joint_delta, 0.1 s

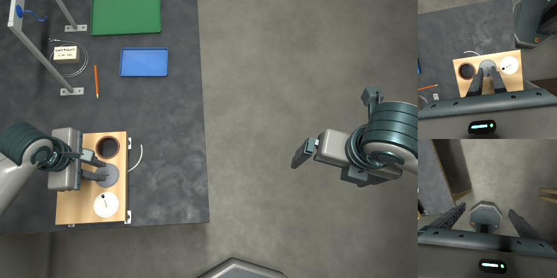R joints 119 10 -88 90 -61 97 -98, 520 42 294, 0 0 -100, 0 -100 0, 128. L joints 37 101 -30 112 111 -87 -55, 405 552 133, 7 -20 -98, -94 -33 0, 24. Torso joints 554. Camera 322 245 986, 27 7 -96, 28 -96 0

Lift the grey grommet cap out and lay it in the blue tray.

L498507460511493547491500
